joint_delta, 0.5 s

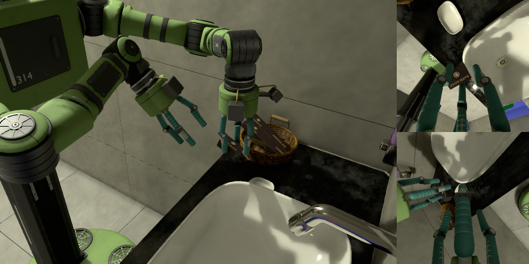R joints 77 2 -83 111 -141 96 -58, 453 124 250, 62 22 -76, -22 -88 -43, 66. L joints 76 34 -65 86 -105 103 129, 546 173 229, 6 -2 -100, 99 -14 6, 43. Torso joints 786. Camera 789 -384 672, -44 70 -56, 84 54 2

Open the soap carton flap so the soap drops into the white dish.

R576373354354483491462500 L512461480404511512654495
